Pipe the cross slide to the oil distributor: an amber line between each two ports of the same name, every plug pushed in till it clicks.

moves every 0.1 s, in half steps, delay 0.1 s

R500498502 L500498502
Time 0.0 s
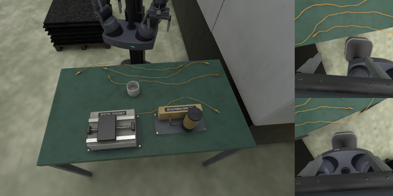C559 R442641491500600500402500521110e396601551 L516657469500600500402500521110e537605544

B504502503
B513507512
B525515524
B536522534
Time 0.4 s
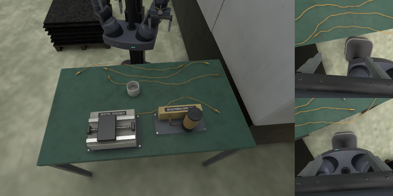C559 R446641486500600500402500517110e398601544 L520656466500600500401500517110e540605541

R503502495 B545527542
B550531548
B552533551
B551532550
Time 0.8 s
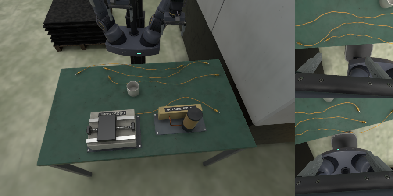C559 R466641461500600500400500504110e411601513 L542657451500600500400500504110e551605529

B547529545
B540524538
B530518528
B518511517
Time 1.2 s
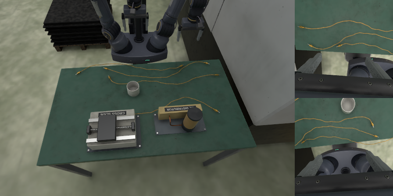C559 R486641443500600501400500492110e424601489 L563657442500600500400500492110e562605521

hold
hold
hold
hold
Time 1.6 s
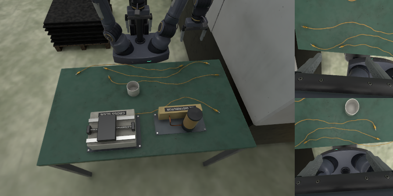C559 R487641443500600500400500491110e425601487 L564656443500600500400500491110e563605520

hold
hold
hold
E499500
E486502
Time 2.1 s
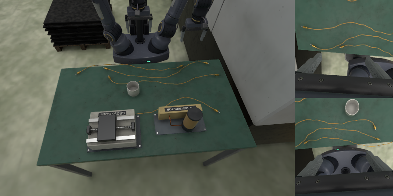C559 R487641442500600500400500492110e426601487 L564657442500600500400500491110e563605520

E460505
E431508
E416510
E423509
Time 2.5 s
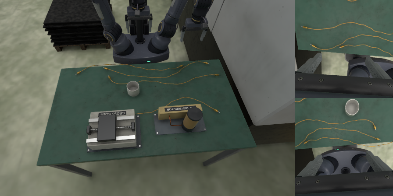C559 R487641442500600500400500491110e426601487 L564657442500600500400500491110e563605520

E449506
hold
hold
hold
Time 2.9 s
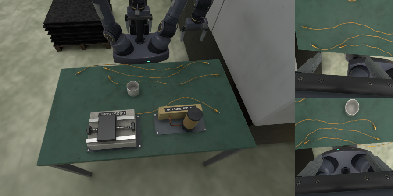C559 R487641442500600500400500491110e426601487 L564657442500600500400500491110e563605520

hold
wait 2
R492504495500504500460 L502504496500498500460
R487512489500510500460 L505510488498496500460
R476524476500518500460 L512518477496492500460
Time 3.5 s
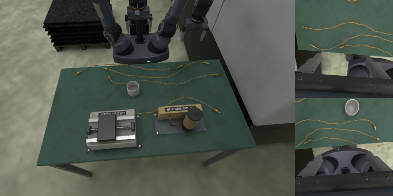C559 R486642441500600501400500493110e425601487 L565657441500600500400500490110e563605519

R467534465500526500500 L517526467494490499500
R458542456500532500500 L524534458494486499460
R452548450498536500460 L526538452494484497460
R448550447498538500460 L528540450492484497460
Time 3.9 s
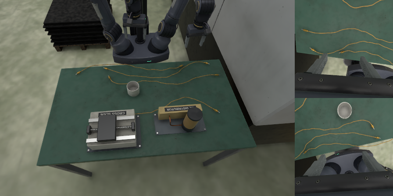C559 R479650433500600501401500514077e423602486 L569664433500600497402500482067e564605512

R448550447500538500460 L526540452492484497468
R448550445500538500473 L528540450492484497500
R452550448498538500500 L528538450492484497500
R450550448498538500500 L528540450492484497500
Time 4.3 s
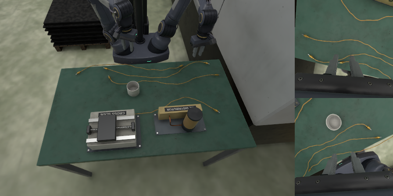C559 R468661421500600501409500541028e422602484 L575673422503600492405500470028e565605503

R450550450500538500500 L528540452492484497500
R450550450500538500500 L528540452492484497500
R448550447498538500500 L530540450492484497500
R448550445498538500500 L528540450494484497500
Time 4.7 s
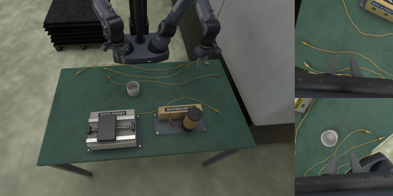C559 R458672410500600501424500565028e424603478 L582682411506599487409500459028e567608493

R452550448498538500500 L528538452494484497500
R452550448500538500500 L528538452492484495500
R450550448500538500500 L528538452492482495500
R448550447498538500500 L528540450494482495500
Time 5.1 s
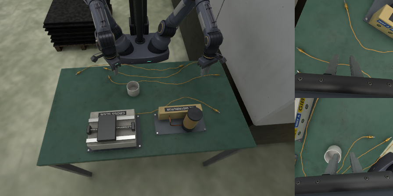C559 R446685396500600501449500586028e428606470 L589692399510598484415500447028e569611483

R448550447498538500500 L530540450494484495500
R450550448498538500500 L530540450492484495500
R450550448500536500500 L530538452492484495500
R450550448500538500500 L530540452494484495500
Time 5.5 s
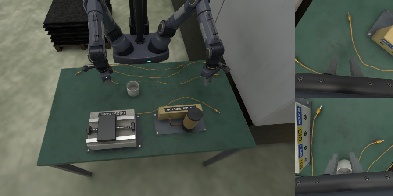C559 R437695386500600500471500596028e430611458 L595700389515597482422500438028e570617471

R450550448498538500500 L528540452494484495500
R448552445498538502500 L530540450494484495500
R445556443498538502500 L533542447495484494500
R445558441500538500500 L533544445495484494500
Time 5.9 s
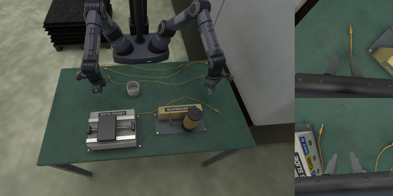C559 R426706374500600500499500600028e431620445 L601709378520596480430500429028e571625459

R445556441500536500500 L533544447494484495500
R449552443498532500500 L530542450494486495500
R454546452498528500500 L528536456496488496500
R465534467498520500500 L519526469496492496500
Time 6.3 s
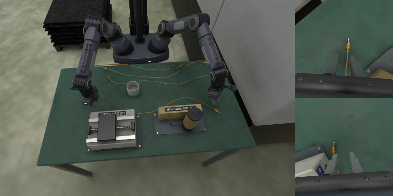C559 R415718361500600500524500597028e429633433 L608718367525595480438500422028e571637448

R478520480498514500500 L512516481498496498500
R491508491
L502500498
hold
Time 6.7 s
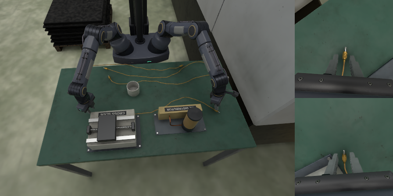C559 R411722357500600500533500595028e428637430 L611722363527594480440500420028e571641446

R500498502
hold
hold
L498496504
R500496504
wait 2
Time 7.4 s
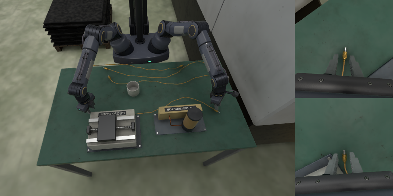C559 R411722357500600500532500595028e428637430 L610721363527594480440500420028e571641446

hold
R500500502
R498504502500502500500 L500502502
R498508502 L500506500
R498510502500502500500 L500508500
